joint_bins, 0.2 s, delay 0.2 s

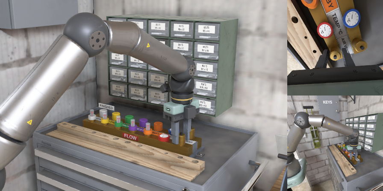R joints 28 37 14 80 -10 64 -83, 605 -190 50, 0 -1 -100, 95 -32 0, 37. Torso joints 537. Camera -329 -656 493, 81 52 -28, 54 -84 0

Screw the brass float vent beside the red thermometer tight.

128 128 128 128 128 128 128 63 128
